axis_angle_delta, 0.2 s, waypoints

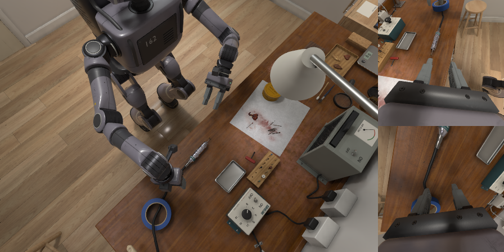R 626 -385 93, 25 8 -96, 77 59 25, 52. L 505 -57 117, 28 -73 -62, -95 -14 -28, 42. Camera 738 -443 913, -27 29 -92, 72 69 1

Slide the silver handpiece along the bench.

right position: -2.0 6.4 -1.0; rotation: 0.73 0.47 -0.49 23.2
left position: -2.0 3.3 1.6; rotation: 0.02 -0.98 -0.21 0.6
